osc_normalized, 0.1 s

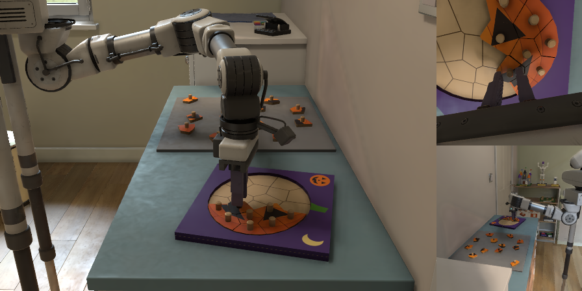R 570 -466 822, 0 0 -100, -51 -86 0, 22. Base. Camera 342 -1174 1229, 24 89 -38, 96 -26 -1

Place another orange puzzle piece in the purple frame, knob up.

[0.035, 0.081, 0.062, 0.000, 0.000, -0.069, 0.59, 0.000, 0.000, 0.000]
